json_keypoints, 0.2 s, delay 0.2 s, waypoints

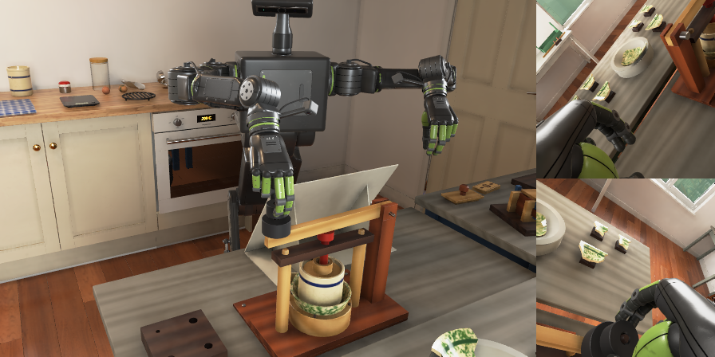R 708 -146 1096, 0 1 -100, 100 5 0, 34, tips 15 21 124, 24 69 125, 6 70 125, -10 43 56, -22 42 51. L 410 336 1099, 0 -1 -100, -99 13 0, 32, tips 15 -24 124, 24 -70 125, 7 -71 125, -10 -40 66, -21 -39 59. Base. Camera 1516 -327 1483, -91 18 -37, 18 98 3
{"right": {"points": [708.3, -146.9, 1215.6, 681.3, -147.2, 1095.6, 735.3, -144.4, 1095.6], "thumb": [15.2, 20.5, 124.4], "index": [24.1, 69.1, 125.2], "middle": [6.5, 70.1, 125.2], "ring": [-10.0, 43.3, 55.8], "little": [-22.0, 42.0, 51.1]}, "left": {"points": [410.3, 337.1, 1219.2, 384.2, 339.4, 1099.3, 435.7, 332.5, 1099.2], "thumb": [15.4, -23.6, 124.0], "index": [24.0, -70.4, 125.3], "middle": [6.5, -70.8, 125.0], "ring": [-9.7, -40.0, 65.7], "little": [-21.2, -38.9, 59.4]}, "base": [0.0, 0.0, 0.000]}

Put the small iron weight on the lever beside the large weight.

{"right": {"points": [709.1, -146.8, 1206.9, 689.0, -146.3, 1087.0, 728.0, -144.2, 1086.9], "thumb": [16.2, 40.6, 119.8], "index": [22.9, 59.1, 123.3], "middle": [5.5, 59.6, 122.1], "ring": [-10.1, 43.6, 55.5], "little": [-21.3, 41.2, 50.8]}, "left": {"points": [410.5, 337.1, 1219.1, 384.2, 339.5, 1099.2, 436.2, 332.5, 1099.1], "thumb": [15.3, -23.7, 124.0], "index": [24.0, -71.2, 125.2], "ring": [-9.8, -40.1, 64.1], "little": [-21.0, -39.0, 59.4]}, "base": [0.7, -0.2, 0.000]}
